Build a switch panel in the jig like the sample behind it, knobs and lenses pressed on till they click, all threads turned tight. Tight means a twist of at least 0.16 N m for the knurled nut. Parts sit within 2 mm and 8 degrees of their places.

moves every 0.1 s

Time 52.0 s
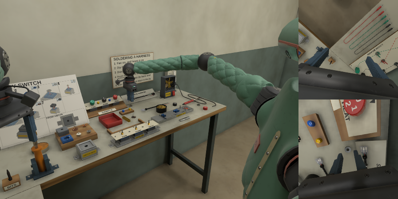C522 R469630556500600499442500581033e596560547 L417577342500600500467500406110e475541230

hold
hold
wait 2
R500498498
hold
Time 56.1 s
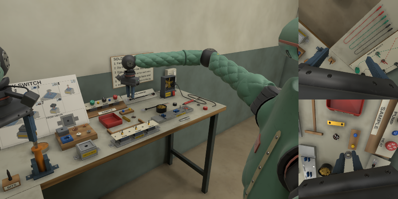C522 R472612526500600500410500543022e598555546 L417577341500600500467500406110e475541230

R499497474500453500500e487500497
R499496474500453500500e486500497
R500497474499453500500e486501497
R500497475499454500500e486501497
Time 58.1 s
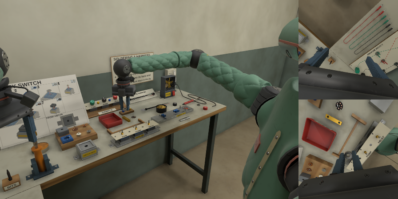C522 R469609473500600500599500489022e577555540 L417577341500600500467500406110e475541230

R499497475499452501500e480503492
R500498475500453500500
R500498475500454500500
R499498475500454501500e480506492
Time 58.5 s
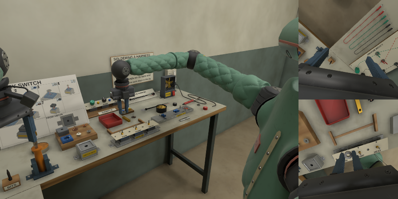C522 R468609462500600500583500556022e570556537 L417577341500600500467500406110e475541230

R500498476500454501500e480504491
R500497475500453500500e480503491
R500499476500454500500e479505490
R500505480500455500500e482508492
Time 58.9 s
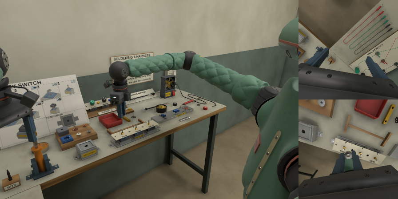C522 R467609452500600500528500596022e563556534 L417577341500600500467500406110e475541230

R500510484499459500500e485511494
R501511492499475500500
R501511498
R501507501
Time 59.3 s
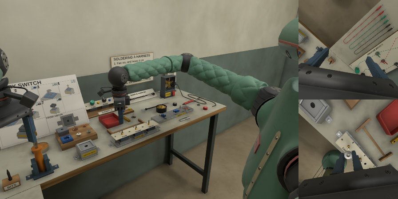C522 R467614447500600500489500599022e560559533 L417577341500600500467500406110e475541230

hold
hold
hold
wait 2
R502499502
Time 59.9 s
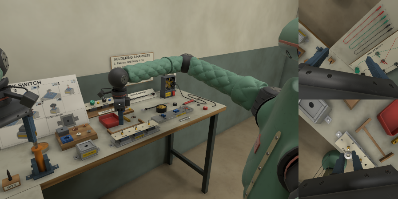C522 R467614447500600499489501599022e560560533 L417577341500600500467500406110e475541230

hold
hold
hold
R501508500
R501517500
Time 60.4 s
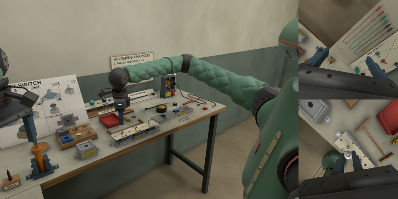C522 R467616448500600499489501599022e561561534 L417577341500600500467500406110e475541230

R501522500
R501522500
R501517500e495507498
R502511500e495506498
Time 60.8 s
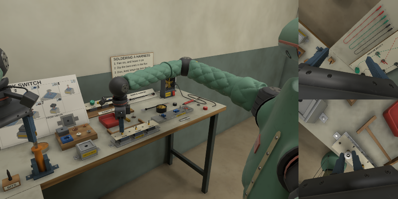C522 R467625448500600499489501599022e560565534 L417577341500600500467500406110e475541230

R502507500e495506498
R501505500
R501505500
R501504500
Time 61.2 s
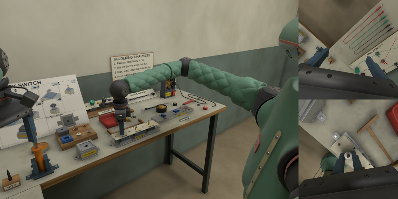C522 R467628448500600500489501599022e560566534 L417577341500600500467500406110e475541230

hold
hold
R501500501500523500500
R501501501500546500500e495501497
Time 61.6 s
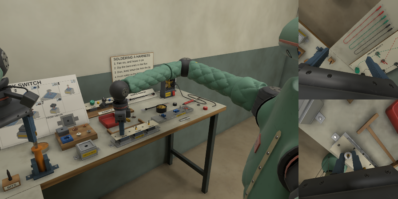C522 R467629448500600500501500600022e560566534 L417577341500600500467500406110e475541230

R501501501500556500500
R501500501500556500500e496498497
R501500501500557500500
R501501501500557500500e496497497
